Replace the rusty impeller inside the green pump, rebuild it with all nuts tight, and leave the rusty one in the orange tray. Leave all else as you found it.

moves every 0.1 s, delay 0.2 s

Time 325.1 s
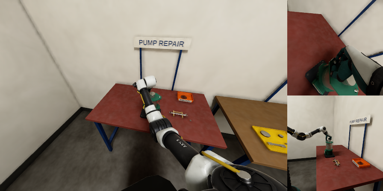C538 R501628408500600500484500599010t517529606i518564607m507543574r490540566l478539560e518603309

R500498499
R500490499t500499500i500501500
R500476499
R508462497
R523458492500502500500i500501500
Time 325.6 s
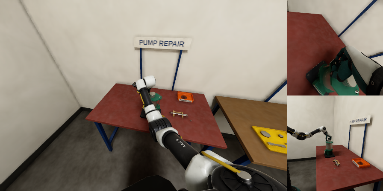C538 R501627408500600500484500599010t517529606i518565608m507543574r490540566l478539560e518601309

R538461489500504500500
R548468486500504500500
R552482485500504500500
R555498484499505500500
R553515485499506500500
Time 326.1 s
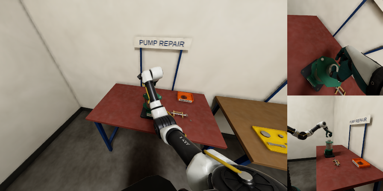C538 R516610404500600501489499599011t517528606i518566608m507543574r490540566l478539560e530602311

R550526486500506500500
R547533486500507500500
R545535486500507500500
R544536487500507500500
R544536488500507499500
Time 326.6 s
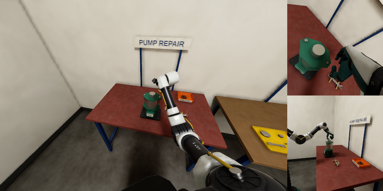C538 R541620398500600500499500600011t517528606i518566608m507543574r490540566l478539560e552612303

R545537487500507499500
R545536487500507500500
R544536487500507500500
R545536487500508500500
R545536487500507500500
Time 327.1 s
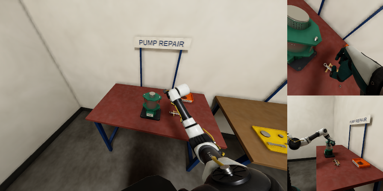C538 R562639392500600500511500599011t517528606i518566608m507543574r490540566l478539560e572614291

R545537487501507500500
R544537487501506500500
R544537487500506500500
R543534488500505500500
R540532489500505499500
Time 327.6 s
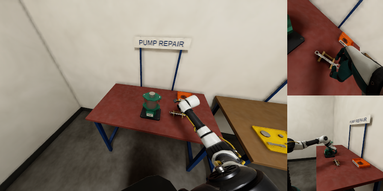C538 R584658387500600500522500598011t517528606i518566608m507543574r490540566l478539560e585613281

R535528490501504499500
R530524491
R523518493500502500500
R517513494
R510508496
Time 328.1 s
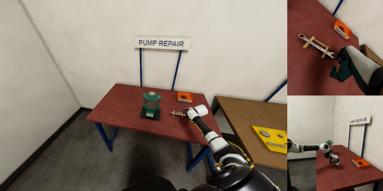C538 R602673382500600500528500596011t517528606i518566608m507543574r490540566l478539560e587612279

hold
hold
hold
hold
hold
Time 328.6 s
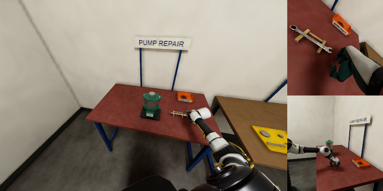C538 R606676381500600500529500596011t517528606i518566608m507543574r490540566l478539560e587612279

R499498500
hold
R498498500
hold
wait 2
R499504499500502500500
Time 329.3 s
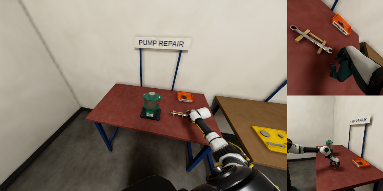C538 R606676381500600500529500596011t517528606i518566608m507543574r490540566l478539560e587612279

R500511500500504500500
R499515499500504500500
R499514499
R499511499500501499500
R499508499
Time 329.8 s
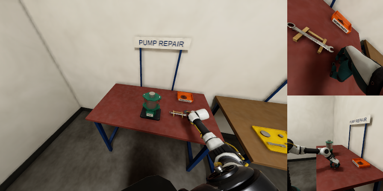C538 R606681381499600500533501594011t517528606i518566608m507543574r490540566l478539560e583614281

R499503499
hold
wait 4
R500499498
hold
hold
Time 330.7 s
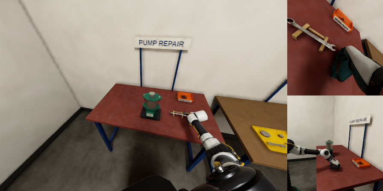C538 R606684382500600500534500594011t517528606i518566607m507543574r490540566l478539560e581615282

Ri499500501
hold
Rt500505500i500496501
Ri500495500
Ri501495500
Rt500502500i501495500
Ri500496501
Rt500501500i500496501
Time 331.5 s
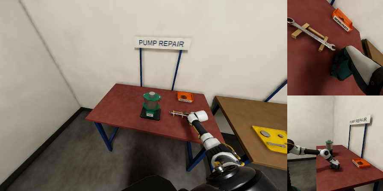C538 R606684381500600500534500594004t518533606i518561607m507543574r490540566l478539560e581615282

Rt501503498i501496498r500500499l501500499
Rt502514491i503487491m500500498r500500497l501500498
Rt503523484i505479483m500500497l501500497
Rt503525483i505478482m500500497r500500497
R499499499t503527482i506476482m500500497r500500497l501500497
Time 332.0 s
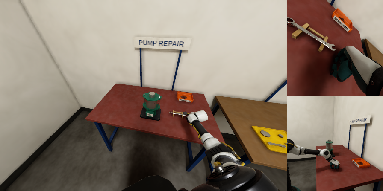C538 R606684381500600500534500594002t518534606i518558607m507543573r490540564l479539558e581615282

Rm500500497
Ri506475481m500500497r500500497l500500498
R499500499t503526481m500500497r499500497l500500498
hold
Rm500500497r500501497l500501498
